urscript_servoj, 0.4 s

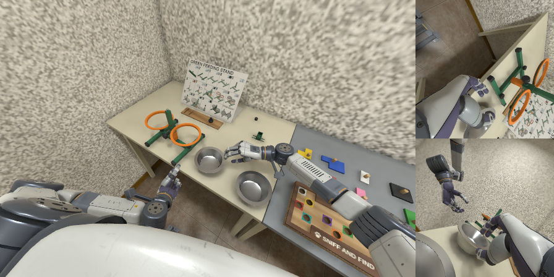R joints 46 29 -69 74 141 -54 -98, 500 26 932, -8 68 -73, -8 73 68, 34, tips 15 23 124, 24 71 125, 6 71 125, -10 40 66, -22 39 59. L joints 11 58 -79 137 -36 -87 -111, 370 237 944, 100 -9 0, -4 -42 91, 46, tips 15 -17 125, 24 -77 126, 7 -77 125, -9 -40 66, -22 -39 60. Torso joints 791. Base. Head 17 50. Camera 124 22 1499, 62 19 -76, 29 -96 0
servoj([0.8044, 0.5069, -1.1993, 1.2872, 2.4679, -0.9384, -1.7180]) # right
rq_move(166) # right
set_thumb([0.015, 0.023, 0.124]) # right
set_index([0.024, 0.071, 0.125]) # right
set_middle([0.006, 0.071, 0.125]) # right
set_ring([-0.010, 0.040, 0.066]) # right
set_little([-0.022, 0.039, 0.059]) # right
servoj([0.1939, 1.0209, -1.3717, 2.3936, -0.6240, -1.5254, -1.9457]) # left
rq_move(134) # left
set_thumb([0.015, -0.017, 0.125]) # left
set_index([0.024, -0.077, 0.126]) # left
set_middle([0.007, -0.077, 0.125]) # left
set_ring([-0.009, -0.040, 0.066]) # left
set_little([-0.022, -0.039, 0.060]) # left
set_torso([0.791])
set_base([0.000, 0.000, 0.0000])
set_head([0.2909, 0.8650])

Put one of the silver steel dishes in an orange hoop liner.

servoj([0.8012, 0.4964, -1.2005, 1.2771, 2.4645, -0.9363, -1.7232]) # right
rq_move(167) # right
set_middle([0.006, 0.072, 0.125]) # right
set_little([-0.021, 0.039, 0.059]) # right
set_thumb([0.015, -0.016, 0.124]) # left
set_middle([0.007, -0.078, 0.125]) # left
set_little([-0.021, -0.039, 0.060]) # left
set_base([0.000, 0.000, -0.0003])
